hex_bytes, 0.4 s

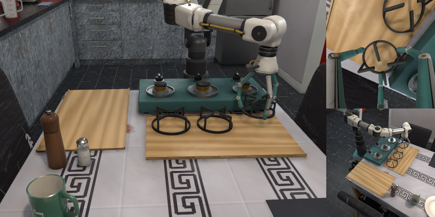R 351 486 1000, 0 100 0, -6 0 100, 111, tips 0 -61 199, 54 32 199, -53 31 199. Base. Camera 549, 0 44 90, 100 -1 0

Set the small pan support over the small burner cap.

7FAC3D58C7E97FA7EF730800800800800800800800800800800800800
